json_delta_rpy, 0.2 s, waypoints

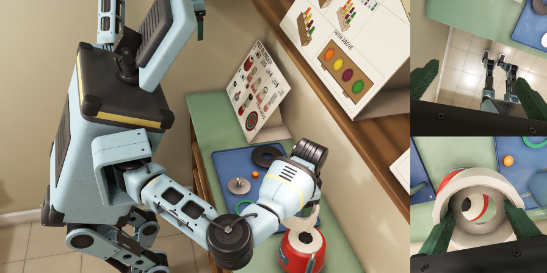R 495 -386 997, 1 0 -100, 8 100 0, 71. L 380 289 1253, 0 0 -100, 0 -100 0, 110. Base. Camera 48 -1000 1889, 20 73 -65, 96 -28 -1

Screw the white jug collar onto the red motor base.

{"right": {"position": {"x": 6.2, "y": -22.3, "z": -18.3}, "rotation": {"roll": -0.3, "pitch": 0.1, "yaw": -0.1}, "grip": 0.80}, "left": {"position": {"x": -0.2, "y": -0.5, "z": 0.1}}, "base": {"forward": -0.1, "left": -0.1, "turn_left": 0.0}}
